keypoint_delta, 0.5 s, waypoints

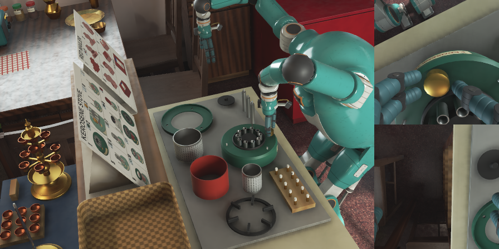R -23 1045 1935, 0 100 0, 26 0 -97, 126, tips 0 -75 146, 12 74 147, -12 74 147. L 199 1145 1459, 1 100 0, -25 0 -97, 36, tips 0 27 146, 12 -26 146, -12 -26 147. Base. Camera 1245, -6 60 80, 99 11 0

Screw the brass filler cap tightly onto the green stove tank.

R500500500 L500500500503500511497500488t500494500i500505500m500506500 B500500500
